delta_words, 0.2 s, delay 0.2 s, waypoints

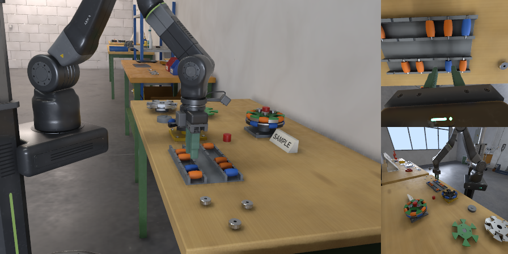R 15 326 909, 0 100 1, 29 1 -96, 34. Base. Camera 388, 1 27 96, 100 -3 0

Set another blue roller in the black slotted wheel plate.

R left 2 down 14 near 14 cw 3 B500499500
